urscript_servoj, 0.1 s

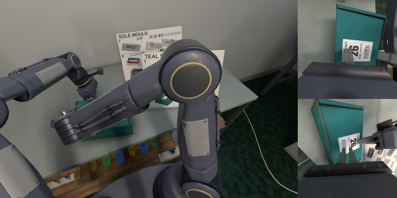R joints -48 36 14 107 -67 65 20, 406 64 143, 63 -15 -76, 74 -17 64, 10. L joints -11 44 10 72 -7 79 -78, 504 43 115, -23 -27 -94, -96 22 17, 0. Torso joints 471. Base. Head -21 50. Camera 43 -27 630, 59 -23 -77, -36 -93 0
servoj([-0.8316, 0.6252, 0.2374, 1.8640, -1.1638, 1.1279, 0.3554]) # right
rq_move(231) # right
servoj([-0.1844, 0.7707, 0.1791, 1.2553, -0.1208, 1.3708, -1.3637]) # left
rq_move(255) # left
set_torso([0.471])
set_base([0.000, 0.000, 0.0000])
set_head([-0.3728, 0.8806])

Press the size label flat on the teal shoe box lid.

servoj([-0.8414, 0.5989, 0.2485, 1.8724, -1.1434, 1.1480, 0.3461]) # right
servoj([-0.1882, 0.7574, 0.1798, 1.2635, -0.1208, 1.3787, -1.3577]) # left
set_base([0.000, 0.000, 0.0002])
